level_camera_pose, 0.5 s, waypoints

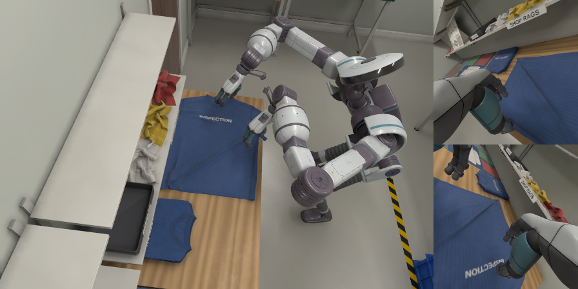R 133 1216 1164, -14 98 12, -74 -2 -67, 59, tips 21 18 153, 30 98 155, 6 98 155. L 259 1218 924, -1 100 0, 73 0 68, 59, tips 21 -18 153, 30 -98 155, 5 -98 155. Base. Camera 2194, 5 81 58, 100 -7 0
R533804541486598512426498433059t500500500i500500500m500500500 L565804481499600500573500568059t500500500i500500500m500500500 B500500500

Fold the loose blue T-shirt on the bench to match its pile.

R533804541486598511426497433058 L565804481499600500574501567058i500501500 B500423559
